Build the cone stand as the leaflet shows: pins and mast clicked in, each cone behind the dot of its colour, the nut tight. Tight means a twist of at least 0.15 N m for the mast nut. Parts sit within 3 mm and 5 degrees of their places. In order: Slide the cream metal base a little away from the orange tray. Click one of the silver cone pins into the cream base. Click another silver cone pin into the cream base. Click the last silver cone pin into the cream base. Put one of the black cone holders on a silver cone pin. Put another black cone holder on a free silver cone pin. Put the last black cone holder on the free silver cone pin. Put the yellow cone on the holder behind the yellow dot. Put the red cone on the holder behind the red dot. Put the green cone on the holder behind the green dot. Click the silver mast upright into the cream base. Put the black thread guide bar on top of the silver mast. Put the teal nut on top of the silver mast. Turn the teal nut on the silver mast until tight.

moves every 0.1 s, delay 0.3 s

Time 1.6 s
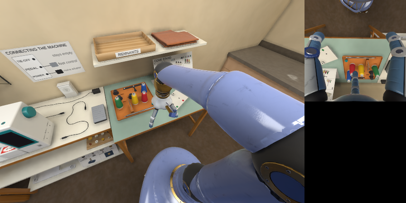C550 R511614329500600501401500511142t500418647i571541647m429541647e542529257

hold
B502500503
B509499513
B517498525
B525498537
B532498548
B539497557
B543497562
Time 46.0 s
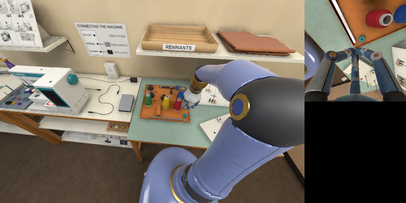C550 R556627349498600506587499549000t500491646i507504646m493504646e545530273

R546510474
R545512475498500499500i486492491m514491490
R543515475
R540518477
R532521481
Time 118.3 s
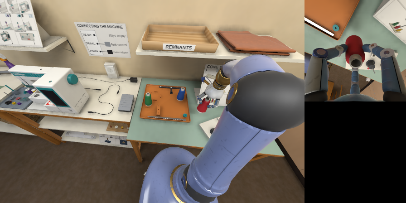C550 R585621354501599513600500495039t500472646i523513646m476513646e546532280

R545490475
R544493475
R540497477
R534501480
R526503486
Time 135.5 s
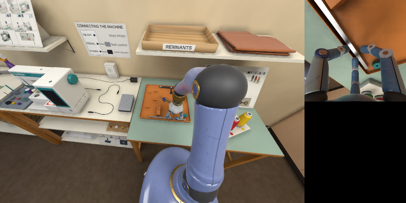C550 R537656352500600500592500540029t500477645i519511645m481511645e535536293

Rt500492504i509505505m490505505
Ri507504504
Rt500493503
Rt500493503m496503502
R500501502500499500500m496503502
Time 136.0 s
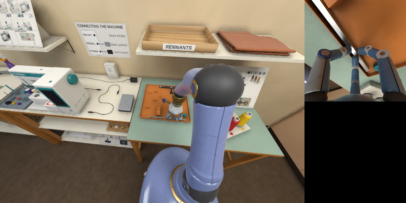C550 R537658351500600500592500540020t500481644i515509644m485508644e535537294

R500502503500498500500t500493502
R500502505500497500500t500494502
R500502507500496500500t500494502m497503502
R501503508500496500500
R501503508500496500500m499504501
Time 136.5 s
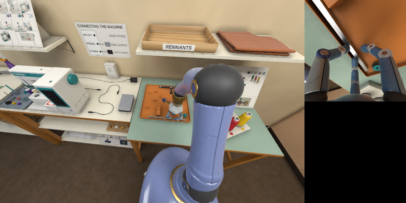C550 R537657352500600500591500542031t500477646i520512647m479510646e535537295

R501503507500496499500t500498501m500504501
R501503507t500499501
R501503505501499500500t500501500m501503500
Rt500502500m501502500
R500504501t500503500
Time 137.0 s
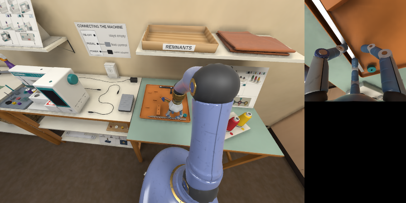C550 R538657356500600499588500548036t500472648i520512647m478513647e535538297

Rt500503499m501501500
R500503501t500504499
R500501498m502500500
R499498495t500504499m502500500
R498497492500504500500t500502500m502499500
R498498491500507500500t500500499m500498500
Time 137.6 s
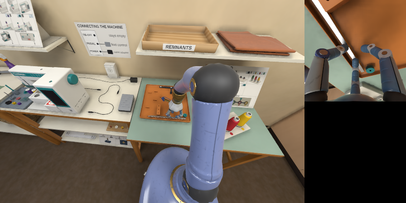C550 R538657356500600500587501549034t500474647i520512647m478514647e535539297

R499502493t500499500
R500503496
R500503499
hold
R501501502500498500500
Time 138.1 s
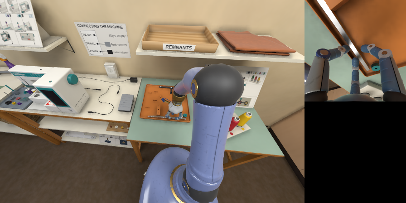C550 R537657352500600500590500543032t500476646i520512647m479512647e535537295

R501500504500497500500
R501500505500495500500
R500500505500494500500
R500500505500495500500
R500500504500496500500
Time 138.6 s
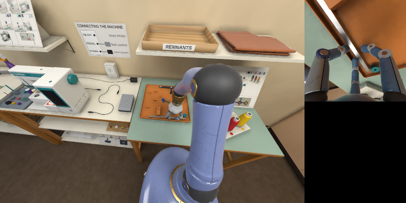C550 R537658353500600500589500546032t500476647i520512647m479512647e535538295

hold
R500500501
hold
hold
R500500498500501500500
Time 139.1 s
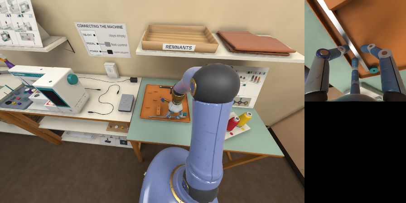C550 R537658355500600500585500552032t500476647i520512647m479512647e535539297

R501501496500502500500m501501499
R501503496
R500504498
R500505499m499500500
R500504500
R500502500
hold
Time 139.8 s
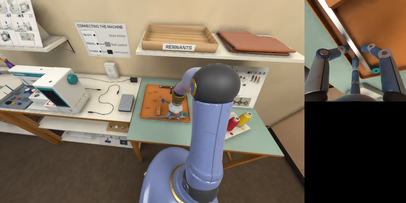C550 R537659354500600500586500551032t500476647i520512647m480512646e535538297

hold
Rt500503500i493496500m503498501
Ri489494497
Ri489493496
Ri488493494
Ri488493493m501500499
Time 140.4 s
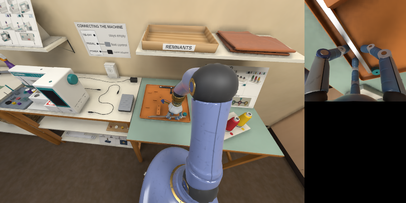C550 R537660354500600500586500551029t500477647i518510647m480512647e535539298

Rt500501500i488493493m502500499
Rt500502500i487493492m503501498
Rt500504499i487493492m505502498
Rt500505498m507503497
Rt500506498m509504498
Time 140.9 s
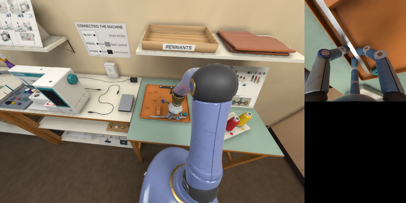C550 R537660354500600500586500551022t500478647i510506644m480509647e535539298

hold
hold
R500497499
R500494499
R500491499
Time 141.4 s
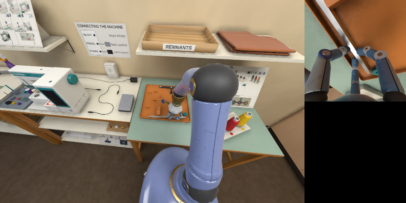C550 R537660354500600500586500551021t500479647i510507644m481511647e535539298

R500488499
R500485499
R500485500
R500490500
hold
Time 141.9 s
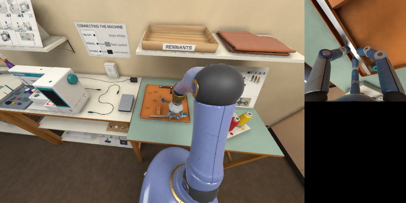C550 R537656353500600500586500551021t500479647i510507644m481511647e535537295

hold
hold
R507499488
R514498475
R519498466
R519499464
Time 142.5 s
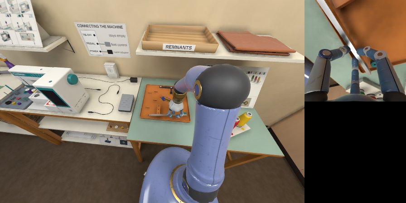C550 R537652353500600500586500551021t500479647i510507644m481511647e536536292

R516504470500500500500
R512510477
R508515485
R505517491
R502514496
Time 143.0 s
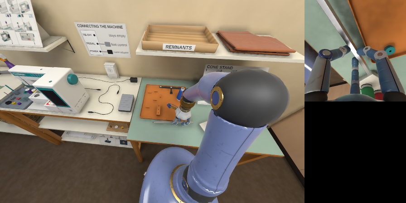C550 R546653338500600501586500551021t500479647i510507644m481511647e540532281

R500510499
R500505500
hold
hold
R500500500
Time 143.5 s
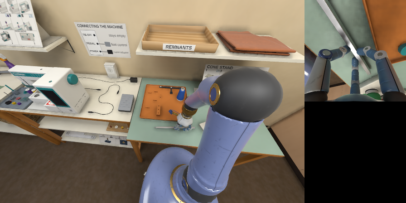C550 R548660333500600500586500551021t500479647i510507644m481511647e540533285

R500501500
hold
hold
Rt500499500i490494494m501499500
R500501500500501500500t500499500i497498498m501500500
Ri501500500m500501500
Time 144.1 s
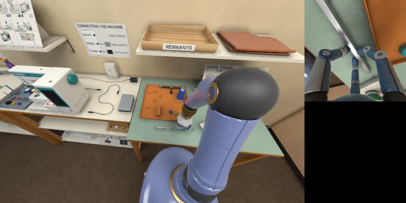C550 R548661333500600500586500551021t500480647i510507644m481511647e540533285

R500499500500501500500i501501500m499502500
R498493499500501500500t500498500i501501500m498502500
R495487497500502500500t500497500i501501500m497502500
R487489498t500497500i501501499
R478495500t500499500i505503501m500501500
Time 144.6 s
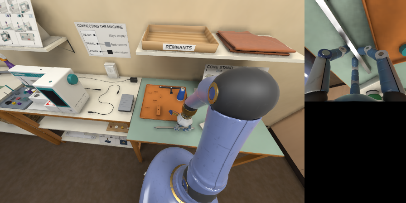C550 R548661333500600500587500549024t500478647i513508645m480511647e540533285

R468499501i506503502m501499500
R461499501i506503502
R461499500500500500500i504502501m501499500
R465500500
R474503500
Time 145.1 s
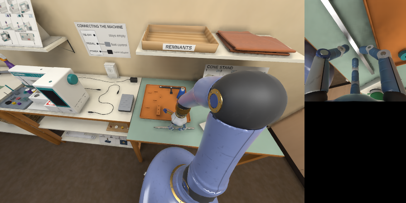C550 R537657333500600500588500548031t500476647i517511646m478512647e538532281

R484506500
R492508500
R497509500
R500507500
hold
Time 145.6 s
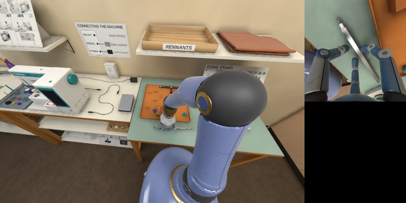C550 R523659333500600500588500548032t500476647i520512646m479512647e533533282

hold
hold
Rt500503500i494496501m503499500
Ri490494498
Ri490494497
Ri488492494
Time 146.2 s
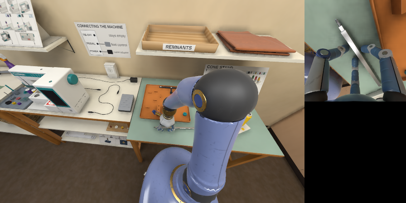C550 R523661333500600500588500548032t500476647i520512646m479512647e532534285

Rt500501499i488492493
Rt500502499i488492492
Rt500503498i488492492m503500499
Rt500505498i487493492m504501499
Rt500507498m506502499
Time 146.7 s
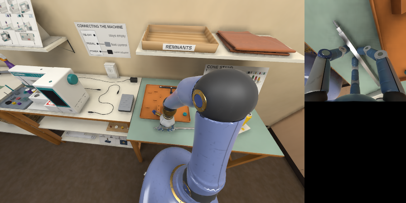C550 R523661333500600500588500548022t500478647i511506645m481510647e532534285

Rt500508498m507503498
hold
hold
R501487501
R502475501501501501500
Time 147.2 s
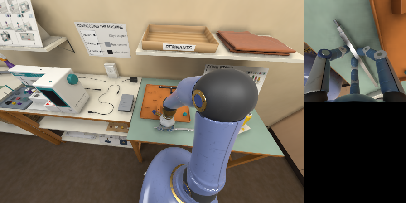C550 R523661333500600500588500548021t500479647i510506644m480510647e532534285

R505472502504503503500
R510475504507504504500
R517476507509506507500
R524475509511508509500
R529475512512509510500
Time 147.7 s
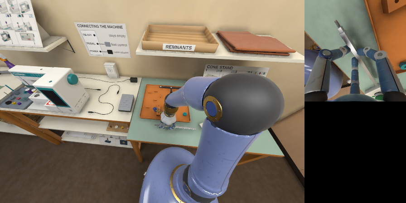C550 R524653333498600503589501546021t500480647i509507644m480511647e536531277

R532476513512509510500
R535477514512509511500
R536477515512509511500
R536478514511508512500
R536478514511508512500
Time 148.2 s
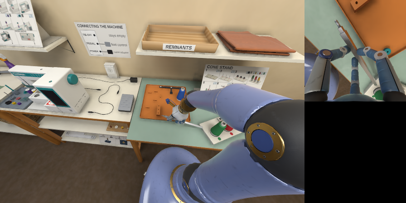C550 R536640339483596524594508534021t500480647i509507644m480511647e544529261

R537479512511508513500
R538479510511508513500
R539480507511507514500
R541480504510507514500
R541480502509507515500
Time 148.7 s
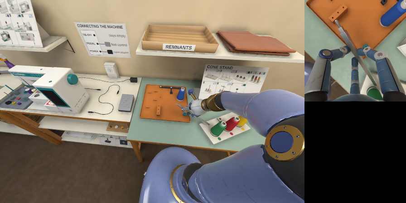C550 R555628347468583546594524523021t500480647i509508644m480511647e548529258

R541480500509507515500
R541481499509506516500e511509546
R541481499509506516500e517514549
R540482499509505516500
R541482498509504517500
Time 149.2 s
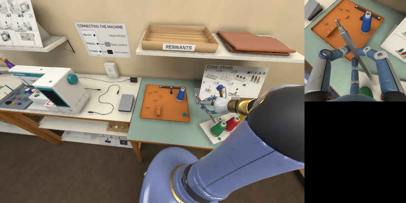C550 R576616349455563564588545517021t500480647i509508644m480511647e550530271

R540483498509504518500
R538485498508504518500e540521520
R536487497508503518500e543519508
R535490497509502518500e544519499
R531494498508502517500e541519496
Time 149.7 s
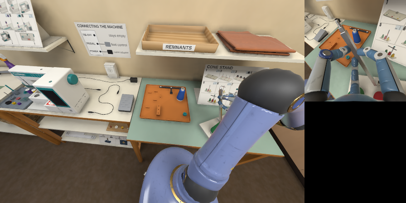C550 R598605348447537576573566519021t500481647i509508644m480511647e563539292

R525499499507501515500e535518495
R518503499506501513500e528516496
R512506499505501510500e521513496
R505509499503501506500e514509497
R502511499e510507497
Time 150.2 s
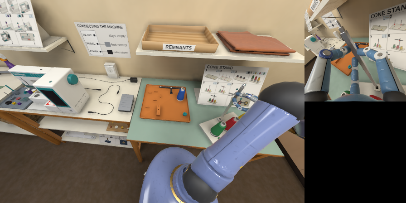C550 R615600348442509581551581527021t500481647i509508644m480511647e584549293

R500508500501500501500
hold
hold
hold
R498500499499504498500e495492492
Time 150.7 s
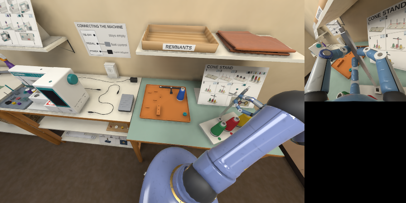C550 R619604347442499582543585531021t500481647i509508644m480511647e592554292

R496500499499508497500e491485486
R495500498499508497500e490485486
R497500499498506498500e492489489
R499500499499504499500
hold
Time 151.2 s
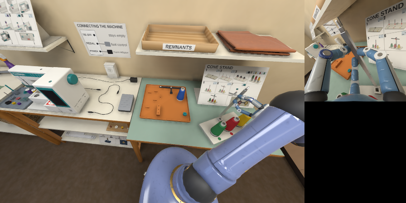C550 R618604347447500585546584528021t500481647i509508644m480511647e590551289

hold
hold
R502503496e504500495
R503507492499501499500e507500490
R503507493e505501492
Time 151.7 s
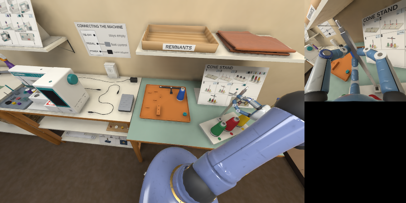C550 R617604347453502588550583525021t500481647i509508644m480511647e588548286

R500504498
R499503501
R499502501
R499502500
R499502500
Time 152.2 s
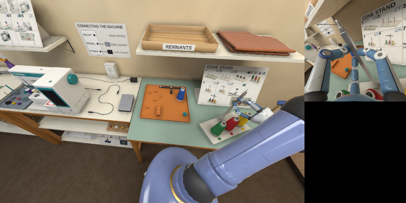C550 R618607345454503588550583523021t500481647i509508644m480511647e590548283

hold
hold
R500500500
hold
hold
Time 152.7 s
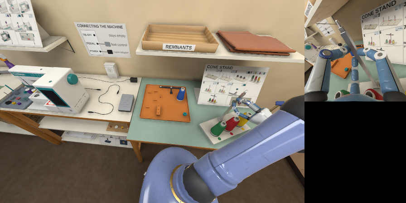C550 R618608345453503588550583523021t500481647i509508644m480511647e590548284

R500502500500498500500
R501505500501497500500e508505498
R501507500e509505496
R501508499e507504496
R499508500e505504498
R500508500
R500507500
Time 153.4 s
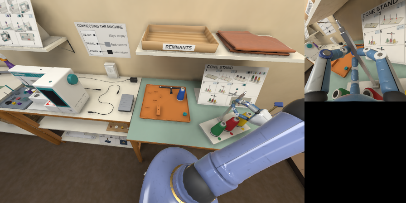C550 R618610345451503587550583526021t500481647i509508644m480511647e593550283

R500505500
R500504500
R500503500
R500503500
R500503500
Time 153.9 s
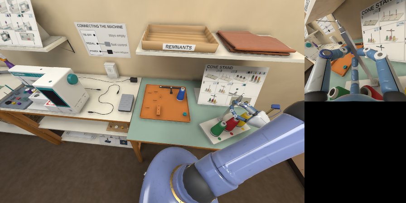C550 R618614345451503587550583525021t500481647i509508644m480511647e595552283

hold
hold
hold
R500498501
R500496501
R500496500
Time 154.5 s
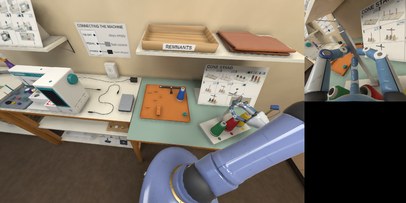C550 R618615345451502587550583526020t500480647i510506644m480509646e596553283

Rt500498500m502501500
Rt500495500m504501500
Rt500494500m506500499
Rt500497500i492493495m506500499
Rt500502500i498498499m503500499
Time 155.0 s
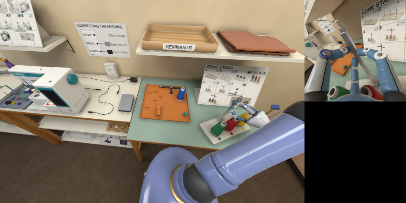C550 R618614345451503587550583525021t500480647i509508644m479510647e595552283

Ri502500500m500501499
R500499500500501500500t500502500i502500500m499501499
Rt500500499i503500500m499502500
R500500500t500499500i503501500m498502500
R501500498t500495500i508504501m496504500
R506497490t500494500i511505502m496504500
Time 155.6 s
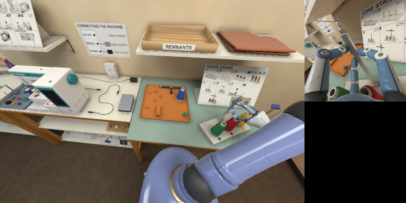C550 R618614345452503588550583525025t500477647i510509644m477511647e595552283

R510494481500499499500t500494500i510504502e505498484
R508493480499499497500t500498500i507502502m500501500e502495482
R501495483499499494500t500501500i504501501m502499499
R493496488498499490500
R487497490498499486500i502500500m502499499
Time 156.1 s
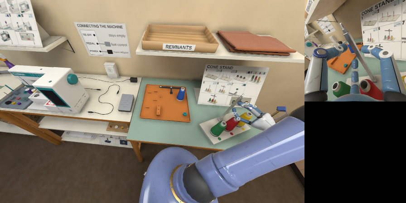C550 R621612340451504587551582525041t500471647i520513646m473515647e595552280

R480497493497498483500
R474499497496497482500i501500500m501500500
R470500502496496482500
R468501506496496482500
R468502512496496482500
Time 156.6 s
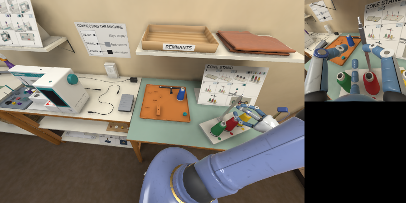C550 R614611334452518586568569523040t500472647i524514646m475514646e588544275

R468504516496495482500
R467507520496494482500
R467509522496494482500
R467510524495493482500
R466512525495493483500
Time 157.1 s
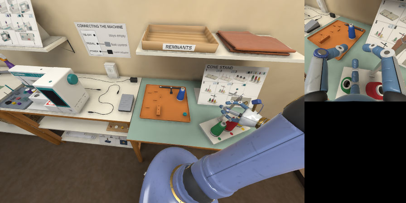C550 R598613339456539581586545525040t500472647i524514646m476514646e570535272

R466514525496492483500
R466515526496492483500
R467515526495492483500
R466515527495491484500
R466516527495491484500
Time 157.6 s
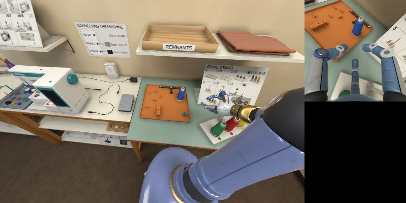C550 R580620353461557572592518535040t500472647i524514646m476514646e557531270

R467516527495491484500
R466517528495490485500
R467517528495489485500
R467517528495489485500
R467516528495489486500
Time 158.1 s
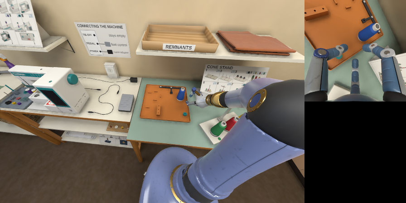C550 R562630367470574560587495550040t500472647i524514646m476514646e552531274

R468516528494489487500
R469517529494488487500
R471516529494488487500
R474516529493488487500
R477516528493487488500
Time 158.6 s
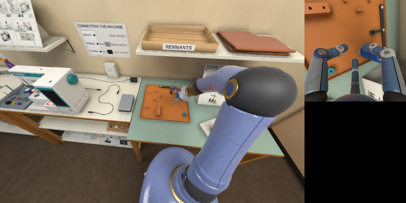C550 R545639381479586546571481568040t500472647i524514646m476514646e550534287

R480516529493487489500
R486515530492487490500
R493515530492486490500
R503513530491486491500
R511510530490486493500
